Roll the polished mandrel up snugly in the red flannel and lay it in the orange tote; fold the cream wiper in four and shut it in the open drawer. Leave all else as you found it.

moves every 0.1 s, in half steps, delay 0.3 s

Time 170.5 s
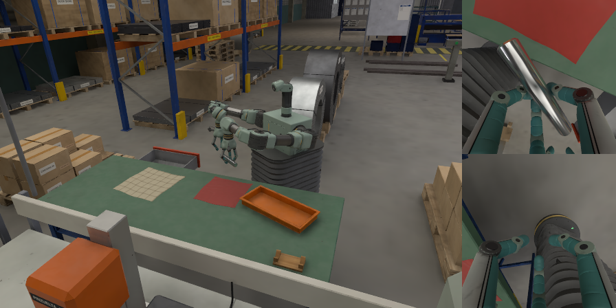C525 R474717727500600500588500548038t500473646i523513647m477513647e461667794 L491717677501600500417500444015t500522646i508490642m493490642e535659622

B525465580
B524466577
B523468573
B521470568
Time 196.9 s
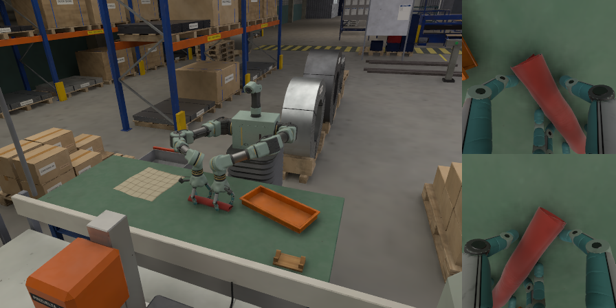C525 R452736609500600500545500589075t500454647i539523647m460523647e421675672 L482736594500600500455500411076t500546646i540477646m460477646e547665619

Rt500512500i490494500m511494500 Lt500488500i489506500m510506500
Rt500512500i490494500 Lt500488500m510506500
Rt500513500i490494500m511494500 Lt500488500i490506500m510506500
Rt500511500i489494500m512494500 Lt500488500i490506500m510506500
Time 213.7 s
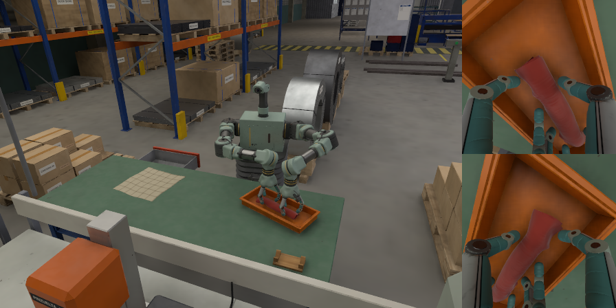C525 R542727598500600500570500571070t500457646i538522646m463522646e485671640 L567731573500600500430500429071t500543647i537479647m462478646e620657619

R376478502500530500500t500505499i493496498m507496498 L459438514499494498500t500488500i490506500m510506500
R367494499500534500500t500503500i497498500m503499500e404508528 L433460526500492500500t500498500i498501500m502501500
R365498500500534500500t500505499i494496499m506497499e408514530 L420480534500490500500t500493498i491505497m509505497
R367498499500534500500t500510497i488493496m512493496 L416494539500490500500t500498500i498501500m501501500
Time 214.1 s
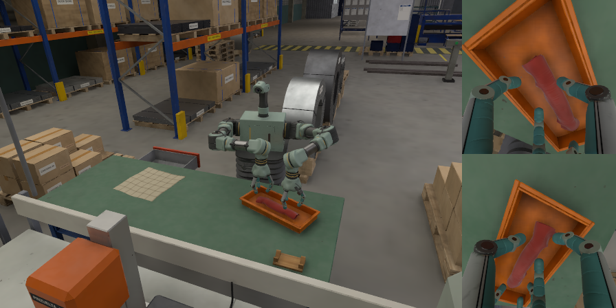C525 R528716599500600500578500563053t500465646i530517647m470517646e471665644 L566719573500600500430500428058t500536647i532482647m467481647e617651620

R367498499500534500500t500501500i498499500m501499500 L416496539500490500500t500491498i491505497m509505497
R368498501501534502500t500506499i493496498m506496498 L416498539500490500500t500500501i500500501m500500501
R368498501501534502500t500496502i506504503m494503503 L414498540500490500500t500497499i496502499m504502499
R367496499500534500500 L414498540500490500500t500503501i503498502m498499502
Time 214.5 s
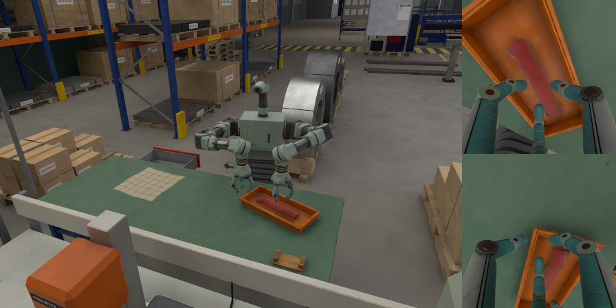C525 R504716598500600500589500545033t500474645i521512644m479512644e454666650 L552716578500600500435500424044t500530646i526485646m474485645e608649620

R367496499500534500500 L416498539500490500500
R369498498500532500500 L421498536500490500500
R371498498499532503500 L426496533500492500500
R381498499499530503500t500499500 L437496531501492502500
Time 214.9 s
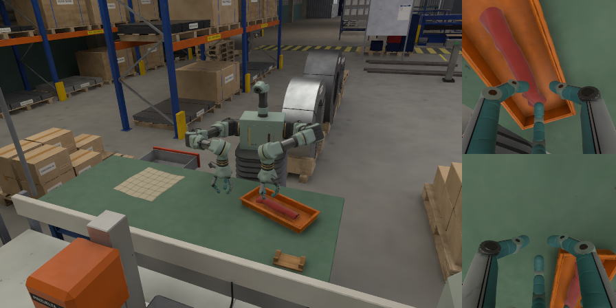C525 R479716597500600500597500525040t500471646i524514646m475514646e441666658 L536716585500600500440500420040t500528646i524486646m476486646e596649619

R394496501499528503500 L446498527501494502500
R416496501500522500500 L457498522498494501500
R436496500500518500500 L466498517498496501500
R465496501
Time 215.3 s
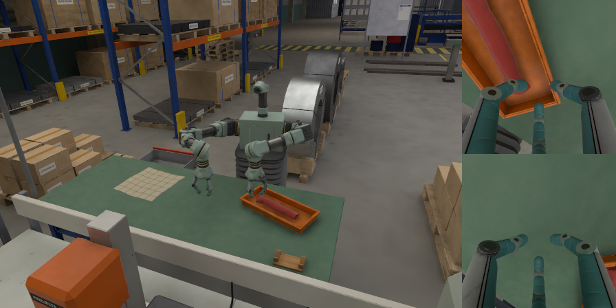C525 R456716596500600500600500505043t500470646i526515647m474515647e434666664 L523716590500600500444500417044t500530646i526485647m474485647e586650620

R487496501 L494498506
hold
hold
hold
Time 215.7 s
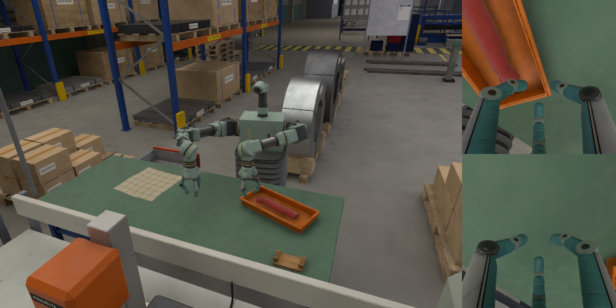C525 R445716596501600500600499495043t500470646i526515647m474515647e432666665 L517716592500600500446500416044t500530646i526485647m474485647e582650621

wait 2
R506498501
R507498500 L507498500
hold
R506496501
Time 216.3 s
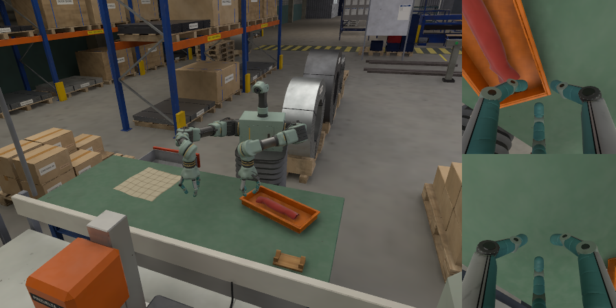C525 R445716596500600500600500495043t500470646i526515647m474515647e432666665 L517716593500600500446500416044t500530646i526485647m474485647e582650621

hold
hold
hold
B500495495
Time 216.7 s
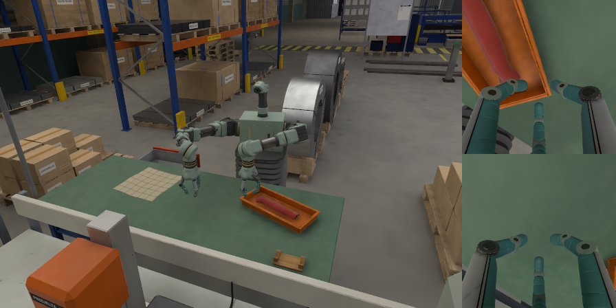C525 R446716596500600500600500495043t500470646i526515647m474515647e432666665 L517716592500600500446500416044t500530646i526485647m474485647e582650621

B499483483
B497468470
B496456459
B496449452
B496448451
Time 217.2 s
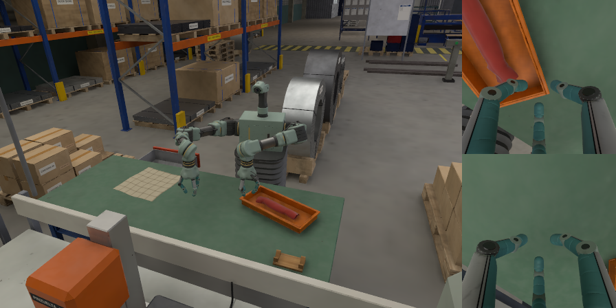C525 R439715600499600501600501492043t500470646i526515647m474515647e423666672 L511716594499600500443499418044t500530646i526485647m474485647e571650621

B496454457
B497466467
B498481481
B500491491
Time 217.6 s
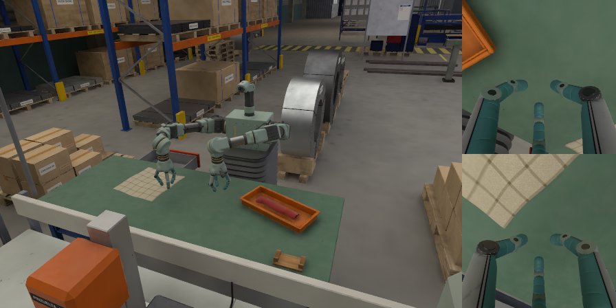C525 R399717625501600500598499478043t500470646i526515647m474515647e397666698 L469716609501600500432500426044t500530646i526485647m474485647e536650627

B502488487
B504474474
B505460461
B506451453
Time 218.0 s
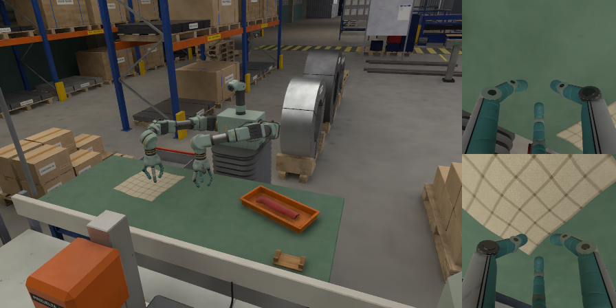C525 R388715635500600500596500473043t500470646i526515647m474515647e389666706 L458716616500600500429499430044t500530646i526485647m474485647e525650629

B507448451
B507452455
B505462464
B503477476
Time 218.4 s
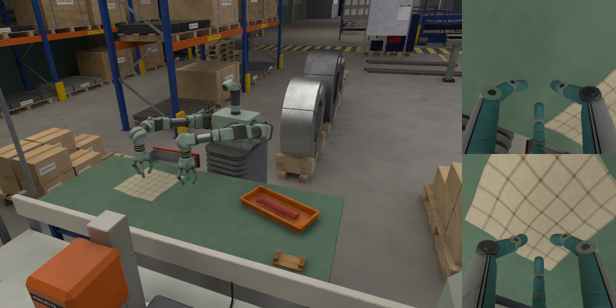C525 R358717658500600500592500462043t500470646i526515647m474515647e367666731 L425716630500600500421500439044t500530646i526485647m474485647e491650637

B501491490
hold
hold
hold
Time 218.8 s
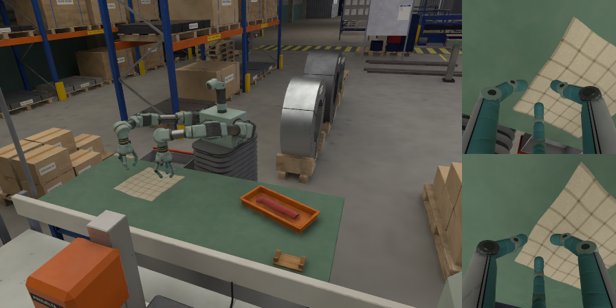C525 R338716678501600500588499453043t500470646i526515647m474515647e356666746 L401716645500600499415500447044t500530646i526485647m474485647e474650641

hold
hold
hold
hold
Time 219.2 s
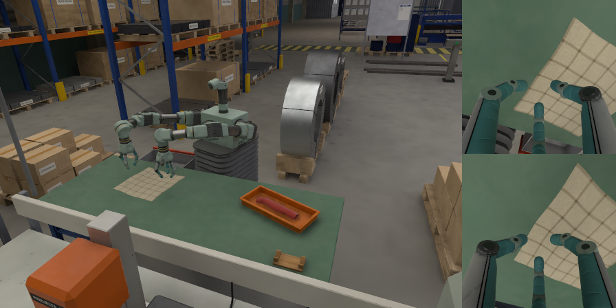C525 R340716677500600500589500453043t500470646i526515647m474515647e356666746 L403716643500600500415500447044t500530646i526485647m474485647e473650642

hold
hold
hold
hold
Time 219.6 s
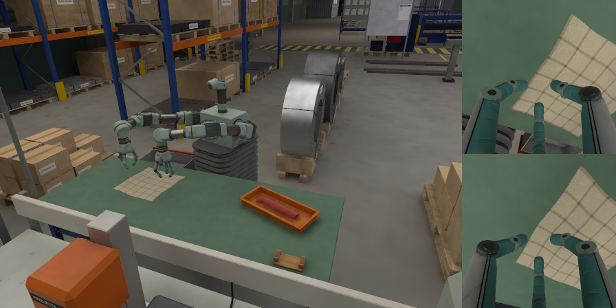C525 R339716678500600500588500453043t500470646i526515647m474515647e356666746 L402716644500600500415500447044t500530646i526485647m474485647e473650642

R502518503500502500500 L503518501500502500500
R503540505500504500500 L505542497500504500500
R503564505500506500500 L504564495500506500500
R500572504 L504570495
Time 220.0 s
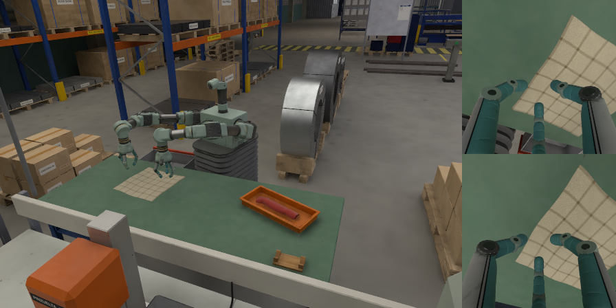C525 R339716678500600500588500453043t500470646i526515647m474515647e356666746 L402716644500600500415500447044t500530646i526485647m474485647e473650642

R500566504500504500500 L503566498500504500500
R503554505 L504556500
R504542502 L503544501
R504534502t500504500i496498500m504498500 L504534502t500496500i496502500m504502500
